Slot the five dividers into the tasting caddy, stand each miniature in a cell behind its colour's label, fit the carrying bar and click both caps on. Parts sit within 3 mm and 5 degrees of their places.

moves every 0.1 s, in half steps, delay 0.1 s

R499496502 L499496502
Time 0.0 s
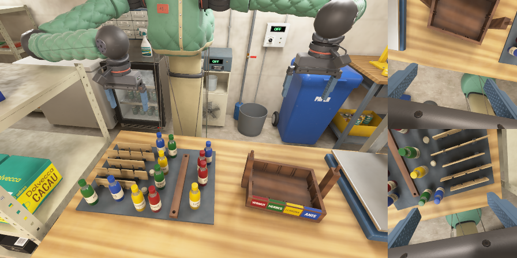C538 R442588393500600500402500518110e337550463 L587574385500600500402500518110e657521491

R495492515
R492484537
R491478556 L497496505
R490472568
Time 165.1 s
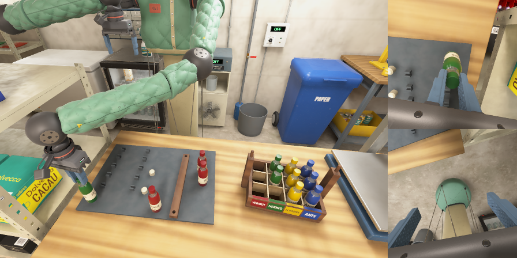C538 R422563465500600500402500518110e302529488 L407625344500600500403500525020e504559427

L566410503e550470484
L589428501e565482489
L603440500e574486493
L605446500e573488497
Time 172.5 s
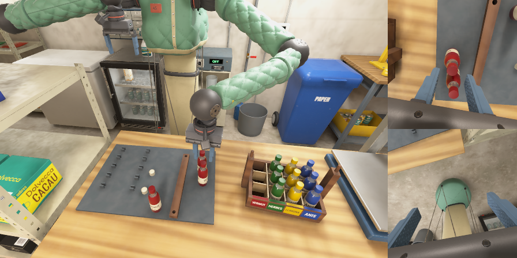C538 R423563465500600500402500518110e302530489 L507622363500600500403500525042e600558450

L499538502
L499542504e480516493
L499534502
L500516502
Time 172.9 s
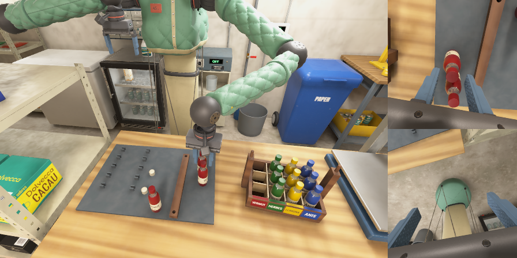C538 R423563465500600500402500518110e302530489 L507629363500600500403500525042e599560450

L501504504
hold
hold
L499496502500500500460
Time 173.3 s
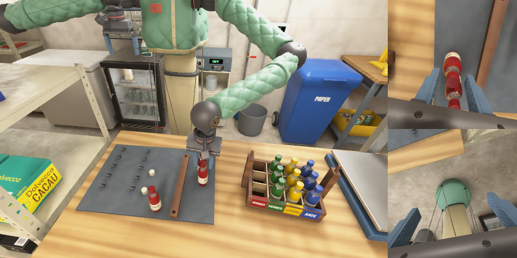C538 R423563465500600500402500518110e302530489 L507631363500600500403500525042e599561451

L499496502500500500460
L499496502500500500460
L499496502500500500464
hold
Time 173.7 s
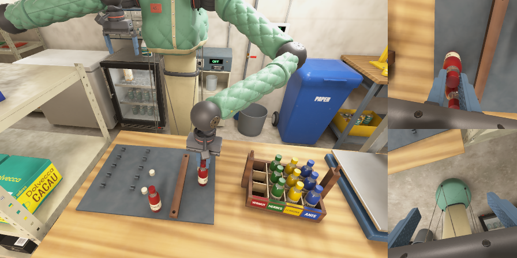C538 R423563465500600500402500518110e302530489 L507631363500600500403500525020e599561450

hold
L499494502
L499478502
L499456502
L501426504
L501400506
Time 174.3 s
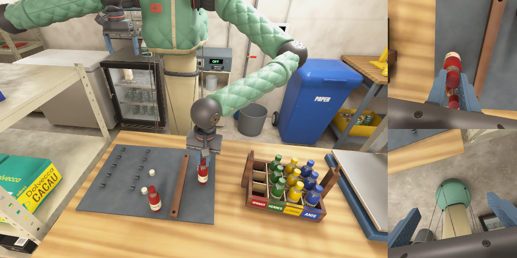C538 R423563465500600500402500518110e302530489 L507627363500600500403500525020e600559450

L507390511
L514390515e510458491
L534412529
L555430540
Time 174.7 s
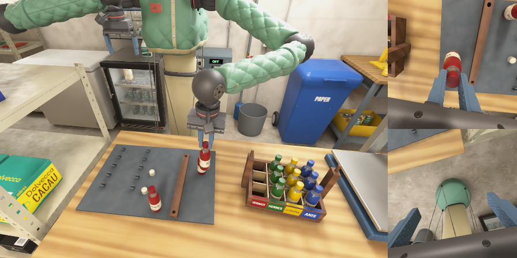C538 R423563465500600500402500518110e302529489 L510603366500600500403500525020e607549451

L579462547
L595482545
L599496536
L605496526
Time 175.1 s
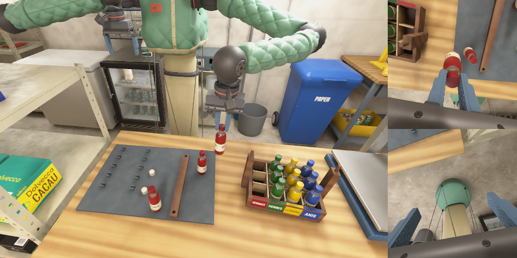C538 R423563465500600500402500518110e302529489 L525597374500600500403500525020e618545460

L605494510e546476545
L604496498
L596494487
L588494481
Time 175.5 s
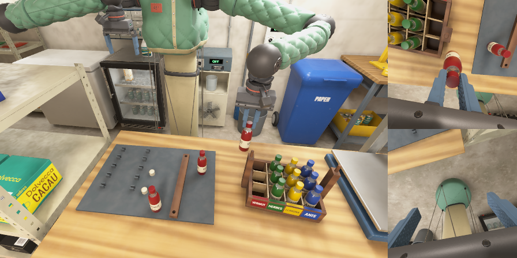C538 R423562465500600500402500518110e301529489 L548597376500600500403500525020e631539473

L562494483
L536496489
L514494497
hold
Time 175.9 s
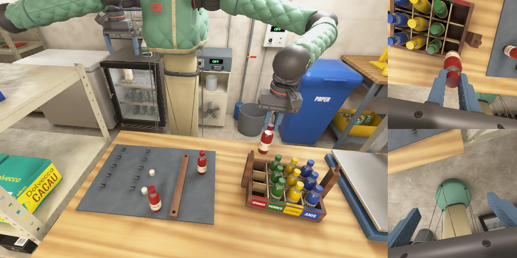C538 R423563465500600500402500518110e301530489 L563597372500600500403500525020e634537478

L499494502
hold
L499498502
L499508502
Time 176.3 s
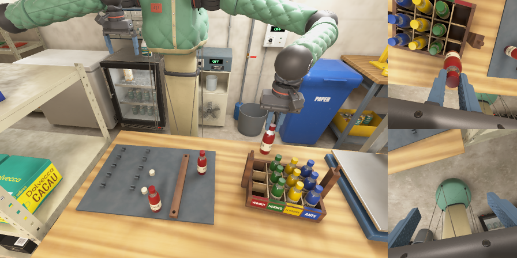C538 R423563465500600500402500518110e301530489 L563596372500600500403500525020e635537478

L500524502
L499550502
L499572502e484524485
L497586505
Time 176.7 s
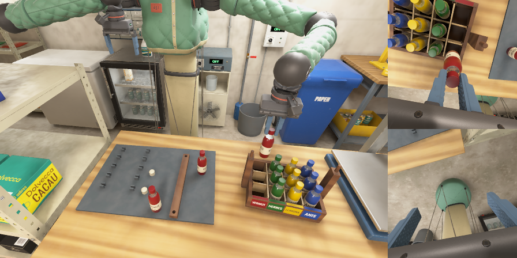C538 R423563465500600500402500518110e301529489 L564603372500600500403500525020e634539478

L497586503
L499578502
L499564502
L499546504
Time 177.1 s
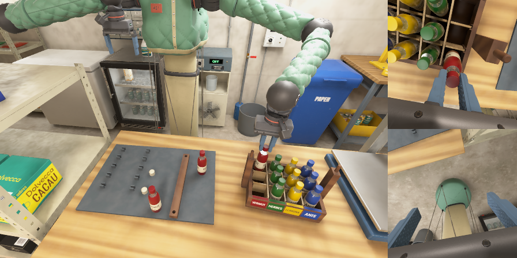C538 R423563465500600500402500518110e301530489 L563622372500600500403500525020e632545477

L497524505
L499508504
hold
hold
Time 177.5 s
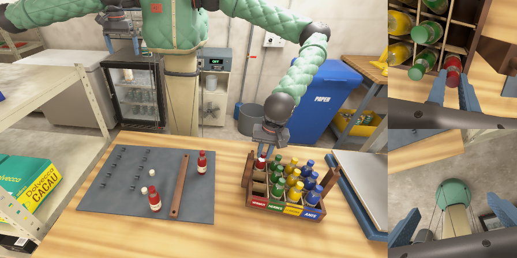C538 R423563465500600500402500518110e301530489 L563629372500600500403500525020e631548477

hold
L499498502500500500522
hold
hold
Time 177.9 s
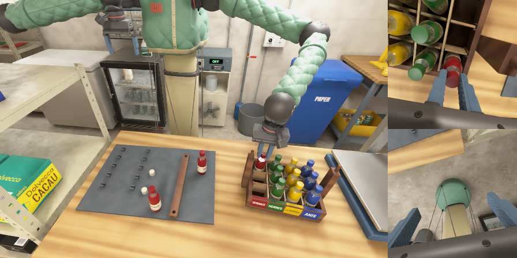C538 R423563465500600500402500518110e301530489 L563629372500600500403500525020e631548477

hold
L499492502
L499480502
L497462503
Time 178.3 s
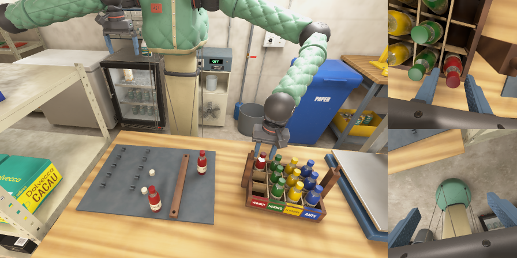C538 R423563465500600500402500518110e301530489 L563628372500600500403500525042e631547477

L490436502
L478422503
L450436506e481494472
L420464511e467506458
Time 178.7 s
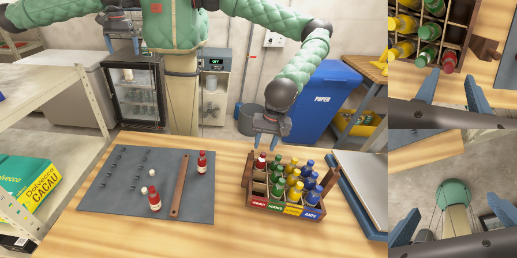C538 R423562465500600500402500518110e301530489 L560616372500600500403500525042e632545477

L402484511
L396494511
L394504511
L400510512
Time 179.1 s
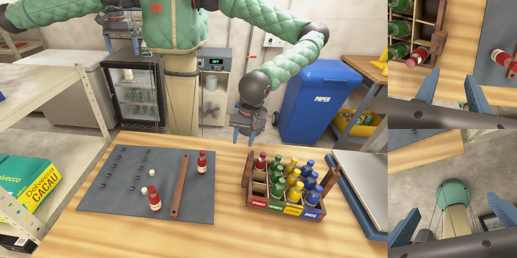C538 R423563465500600500402500518110e301530489 L539614374500600500403500525042e625547469

L400518513
L400522513e435532450
L408522512
L416518510
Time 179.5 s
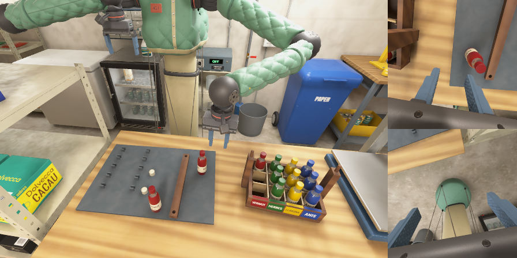C538 R423562465500600500402500518110e302530489 L518619376500600500403500525042e615553461

L440512508
L462506505
L484502504
hold
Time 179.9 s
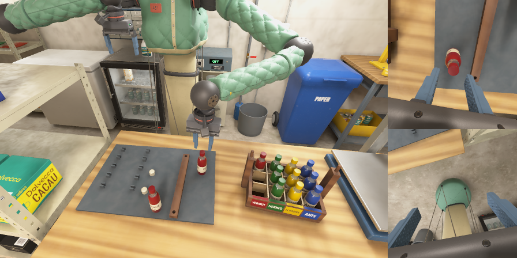C538 R423563465500600500402500518110e302529489 L507622377500600500403500525042e607557455

hold
hold
L499516502
L498536500
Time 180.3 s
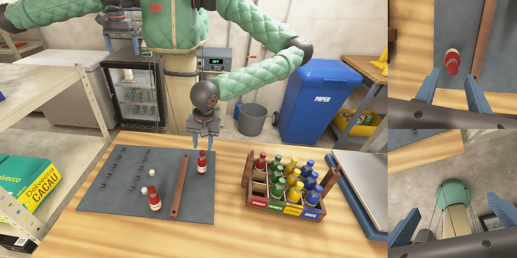C538 R423562465500600500402500518110e302529489 L507623377500600500403500525042e606558455

L499542502
L499532502
L499518502
hold
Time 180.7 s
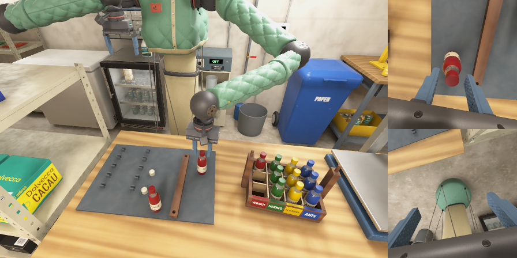C538 R423563465500600500402500518110e302529489 L507631377500600500403500525042e605561456

hold
hold
L499496502500500500460
L499496502500500500460
L499496502500500500460
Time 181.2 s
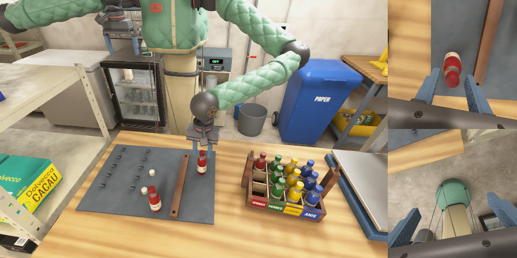C538 R423563465500600500402500518110e302529489 L507631377500600500403500525040e605562456

L499496502500500498470
hold
hold
L500488502
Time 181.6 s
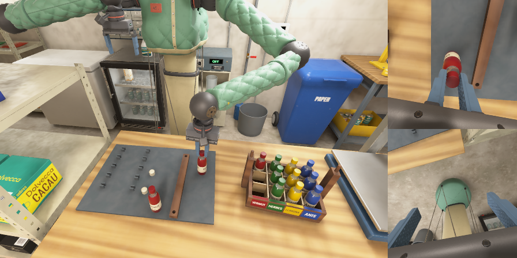C538 R423563465500600500402500518110e302529489 L507631377500600500403500525020e605562456

L500472502
L504446501e499480488
L512416497e505468488
L525400492e510462491
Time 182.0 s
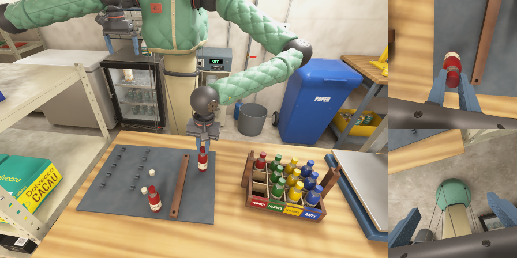C538 R423563465500600500402500518110e302530489 L508621376500600500403500525020e607557455

L540404488e516460496
L556410485
L561412481
L563416481
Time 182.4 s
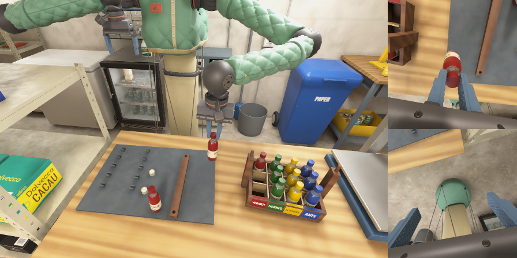C538 R423563465500600500402500518110e302530489 L518604373500600500403500525020e612550457

L563414479
L565418478500500500500
L565422480
L577434478
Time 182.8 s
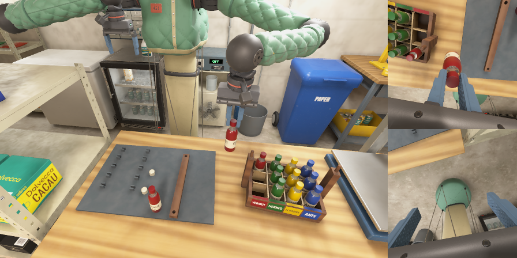C538 R423563465500600500402500518110e302530489 L532587368500600500403500525020e618542460

L586456473e517474510
L592480470
L584496474
L567504480
